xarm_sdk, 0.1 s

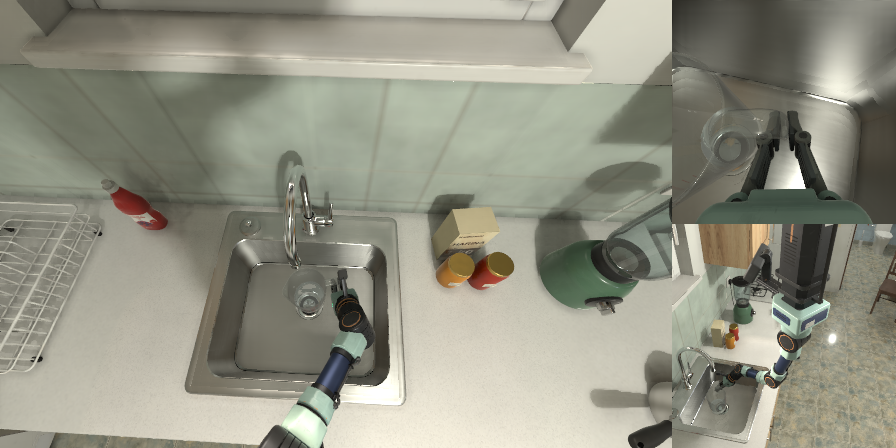R 435 197 820, 38 60 -70, 82 -57 -4, 9. Base. Camera 248 41 1701, 35 30 -89, 65 -76 0
arm.set_servo_cartesian([434.8, 196.6, 819.8, -176.9, -45.1, 53.0])
arm.set_gripper_position(78)
base.move(0.0, 0.0, 0.0)

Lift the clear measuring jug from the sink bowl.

arm.set_servo_cartesian([434.9, 196.4, 819.6, -177.0, -45.1, 53.0])
arm.set_gripper_position(0)
